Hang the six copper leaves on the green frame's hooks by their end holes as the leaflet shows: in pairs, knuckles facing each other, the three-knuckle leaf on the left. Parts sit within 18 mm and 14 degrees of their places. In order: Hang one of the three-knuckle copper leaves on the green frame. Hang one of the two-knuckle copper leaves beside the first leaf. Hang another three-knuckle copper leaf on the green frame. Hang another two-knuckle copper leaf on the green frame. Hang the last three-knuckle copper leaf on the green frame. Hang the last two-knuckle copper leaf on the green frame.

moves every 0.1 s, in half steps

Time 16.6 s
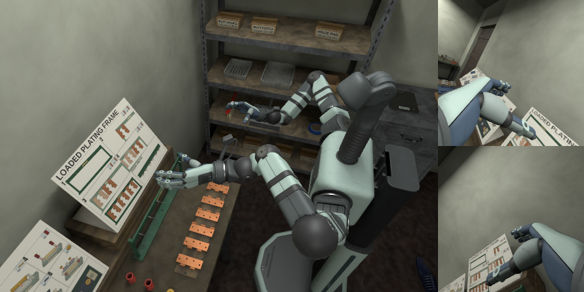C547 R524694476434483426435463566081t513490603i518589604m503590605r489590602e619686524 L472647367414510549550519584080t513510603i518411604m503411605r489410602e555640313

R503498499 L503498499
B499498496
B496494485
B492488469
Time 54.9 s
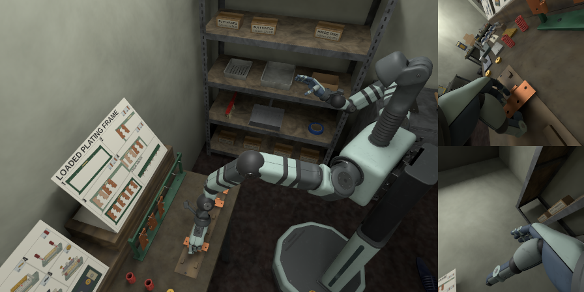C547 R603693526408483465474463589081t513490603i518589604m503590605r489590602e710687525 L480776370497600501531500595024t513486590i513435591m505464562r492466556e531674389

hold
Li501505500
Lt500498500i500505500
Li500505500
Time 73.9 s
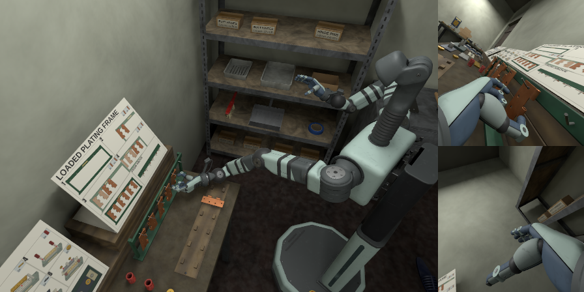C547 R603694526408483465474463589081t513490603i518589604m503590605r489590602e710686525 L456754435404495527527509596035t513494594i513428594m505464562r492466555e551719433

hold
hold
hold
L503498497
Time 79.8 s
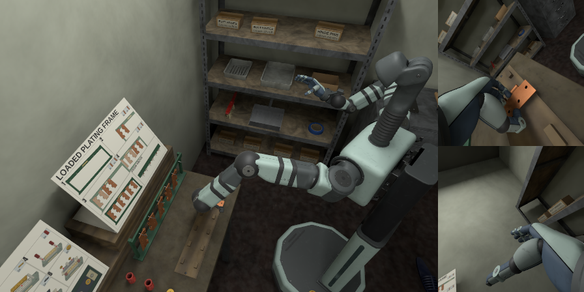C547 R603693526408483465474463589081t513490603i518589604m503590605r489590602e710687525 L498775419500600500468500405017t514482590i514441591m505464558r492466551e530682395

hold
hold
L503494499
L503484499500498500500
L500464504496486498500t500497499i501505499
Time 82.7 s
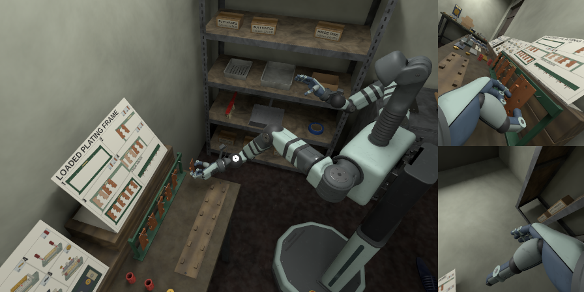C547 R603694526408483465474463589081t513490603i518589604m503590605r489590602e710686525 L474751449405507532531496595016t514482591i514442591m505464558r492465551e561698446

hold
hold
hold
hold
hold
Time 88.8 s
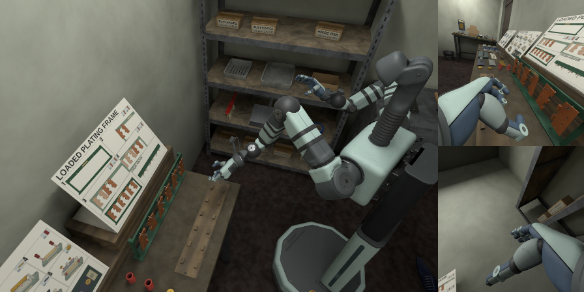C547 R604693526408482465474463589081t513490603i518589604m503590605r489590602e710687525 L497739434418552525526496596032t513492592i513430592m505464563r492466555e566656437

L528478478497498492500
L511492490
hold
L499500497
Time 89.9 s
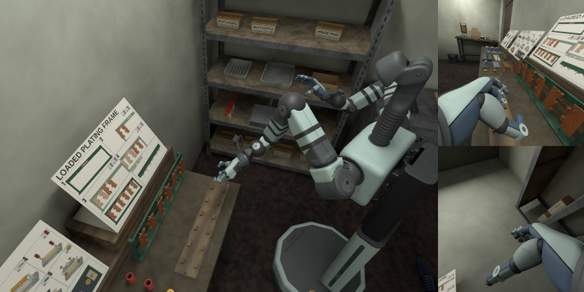C547 R603694526408483465474463589081t513490603i518589604m503590605r489590602e710687525 L501736431420555523525497597032t513492592i513430592m505464563r492466555e567652434

done
